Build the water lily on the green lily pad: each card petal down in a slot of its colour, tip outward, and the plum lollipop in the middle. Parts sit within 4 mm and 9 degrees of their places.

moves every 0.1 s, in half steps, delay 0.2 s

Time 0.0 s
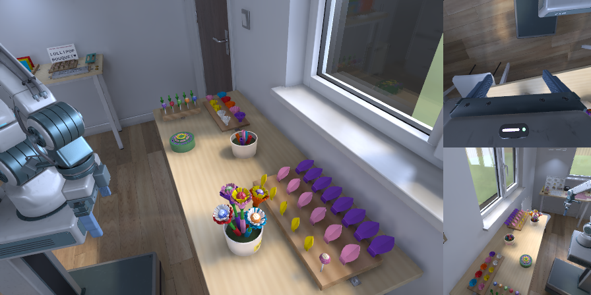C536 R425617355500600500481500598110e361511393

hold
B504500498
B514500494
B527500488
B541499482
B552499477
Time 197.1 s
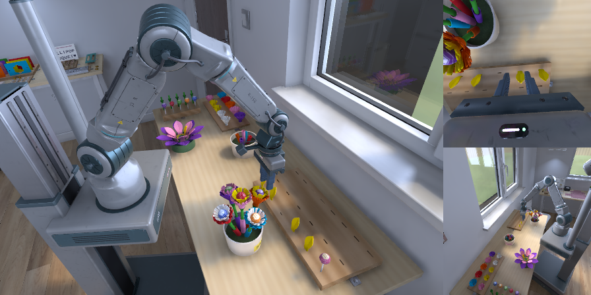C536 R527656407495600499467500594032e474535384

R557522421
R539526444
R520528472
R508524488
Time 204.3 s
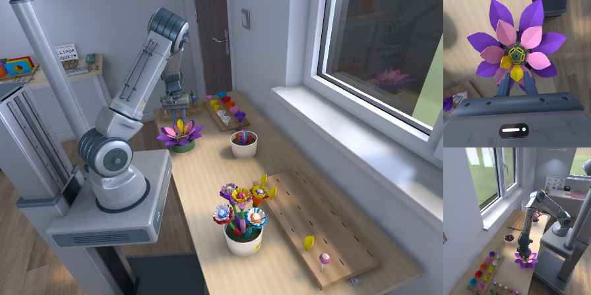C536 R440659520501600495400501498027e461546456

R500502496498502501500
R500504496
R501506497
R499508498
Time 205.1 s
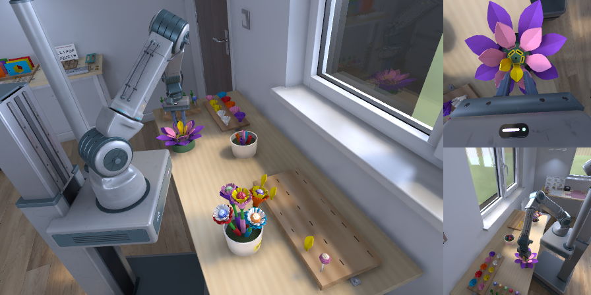C536 R440661519500600494400500500027e461547457

R500512500
R499510498503500501500
R501508497
R501504497
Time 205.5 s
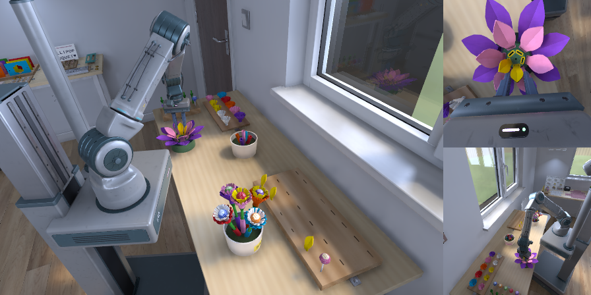C536 R440663519500600494400500500027e461548458

hold
hold
R500500500500500500505
hold
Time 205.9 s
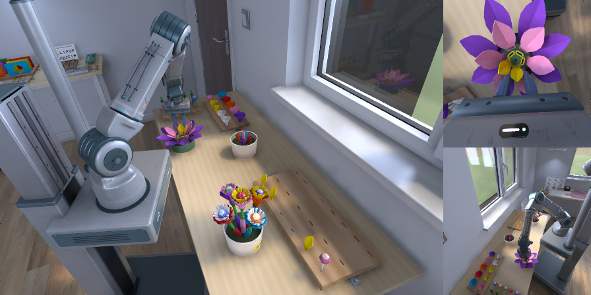C536 R440664519500600495400500500027e461548458

hold
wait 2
R500496500
R500490500
R500482500
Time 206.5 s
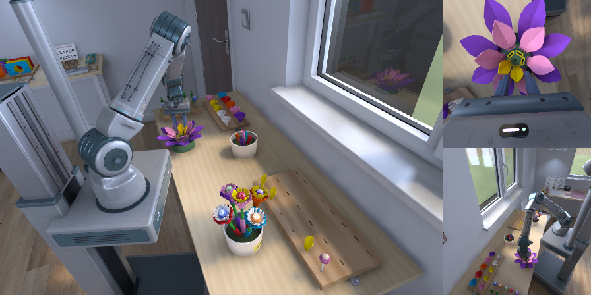C536 R440664519500600495400500500032e461548458

R500474500
R500468500
R503468497500502500500
R508474492500504500500
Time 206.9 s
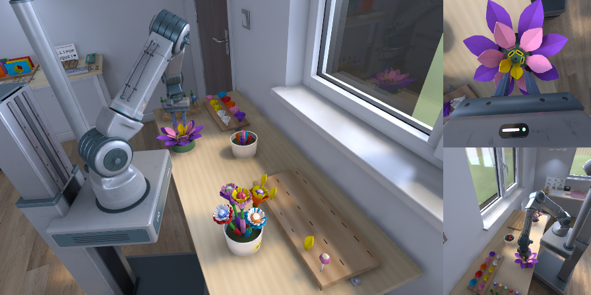C536 R440661519499600495400499499032e461546456

R524482474500510500500
R545492452500518500500e518478457
R569498428502528499500
R588502412502536499500
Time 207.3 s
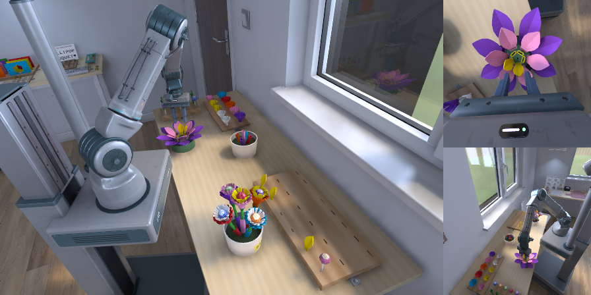C536 R442656517499600495400500503032e461542452

R599500400502540499500
R601500397502542499500
R601502397502542499500
R601502395502542499500
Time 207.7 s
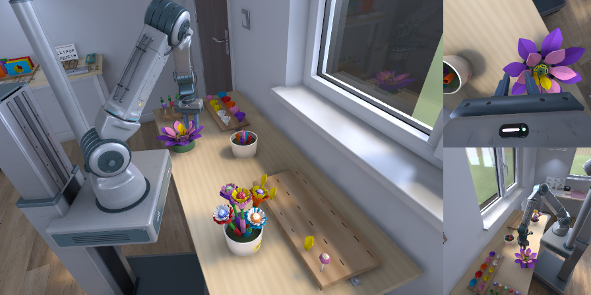C536 R459656500499600497404500526032e465536438

R602502394502542499500
R603500396503542497500e514490426
R601502397501542497500
R601500397501542497500
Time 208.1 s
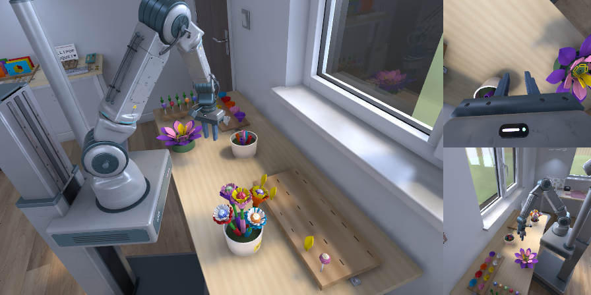C536 R480656478499600499416499554032e467531422

R601500397501542497500
R603502396501540497500
R600506400501540497500
R597508403501540497500
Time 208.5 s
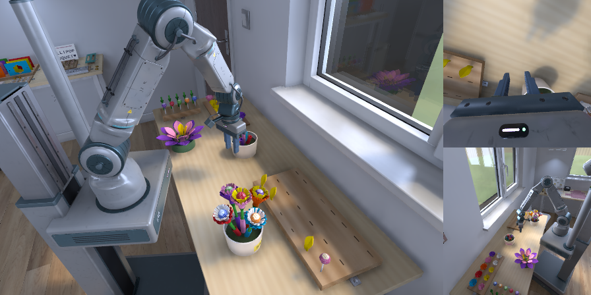C536 R502656457500600500436500577032e470530408

R582514417501534497500
R563524435501526497500
R542528460499516498500
R521526482499508498500
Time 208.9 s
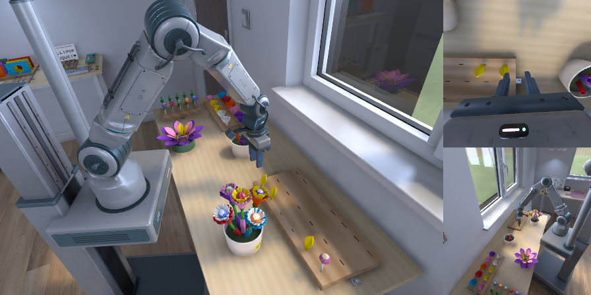C536 R521658437502600501459499591032e475534398

R507522495
R500516500
R500510500
R500506500
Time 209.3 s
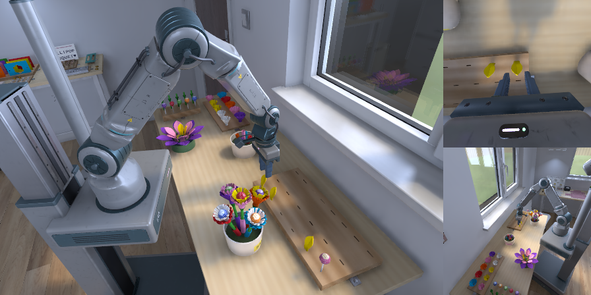C536 R527663432503600501467500594032e479538397

hold
hold
hold
hold
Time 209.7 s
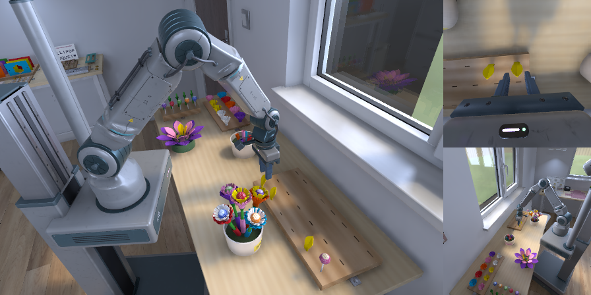C536 R527665432503600501466500594032e480538397

R498502501
R498506501
R500514500
R500522500
R500524500
R500520500
